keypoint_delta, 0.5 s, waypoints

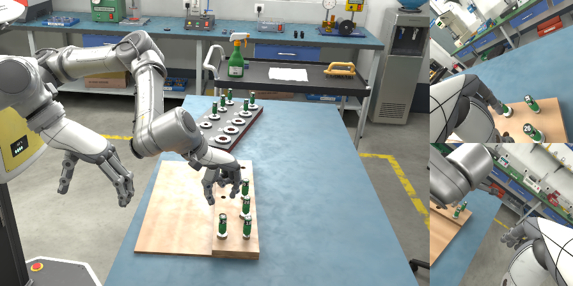R -207 433 636, 0 100 0, 99 0 -15, 104, tips 9 -10 133, 25 112 135, 7 113 135, -11 113 131. L 38 570 822, 3 100 3, -88 4 -48, 24, tips 14 -22 134, 16 -79 135, 7 -47 80, -11 -43 71. Base. Camera 694, 2 46 89, 100 -3 0

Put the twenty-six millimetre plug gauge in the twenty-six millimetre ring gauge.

R500500500500500500500500500 L500508471499501496507500500t500500500i500500500m500500500r500500500 B500500500
